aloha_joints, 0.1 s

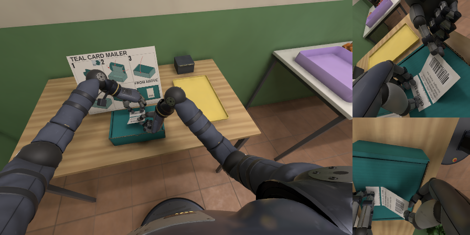R joints 25 8 -30 104 46 -93 172, 502 41 906, 43 84 -33, -40 -15 -90, 0, tips 15 36 124, 16 58 125, 6 45 62, -10 42 56, -22 42 51. L joints 56 16 -48 60 80 -81 -66, 598 60 870, 0 -1 -100, 8 100 -1, 24, tips 16 -28 124, 21 -67 125, 4 -67 125, -13 -68 121, -27 -70 109. Torso joints 711. Base. Head -15 54. Camera 120 -18 1414, 57 -15 -80, -25 -97 0
[0.975, 0.276, -0.834, 1.048, 1.395, -1.409, -1.156, 0.25, 0.016, -0.028, 0.124, 0.021, -0.067, 0.125, 0.004, -0.067, 0.125, -0.013, -0.068, 0.121, -0.027, -0.070, 0.109, 0.441, 0.132, -0.523, 1.822, 0.798, -1.628, 2.998, 0.00, 0.015, 0.036, 0.124, 0.016, 0.058, 0.125, 0.006, 0.045, 0.062, -0.010, 0.042, 0.056, -0.022, 0.042, 0.051, 0.711, 0.000, 0.000, 0.000, -0.254, 0.936]

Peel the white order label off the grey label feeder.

[0.970, 0.273, -0.836, 1.035, 1.391, -1.404, -1.166, 0.31, 0.012, -0.023, 0.124, 0.021, -0.067, 0.125, 0.004, -0.069, 0.127, -0.013, -0.069, 0.121, -0.027, -0.071, 0.109, 0.395, 0.238, -0.470, 1.949, 0.840, -1.602, 2.881, 0.00, 0.015, 0.036, 0.124, 0.016, 0.056, 0.124, 0.006, 0.045, 0.062, -0.010, 0.042, 0.057, -0.022, 0.042, 0.050, 0.711, 0.000, 0.000, 0.000, -0.254, 0.935]
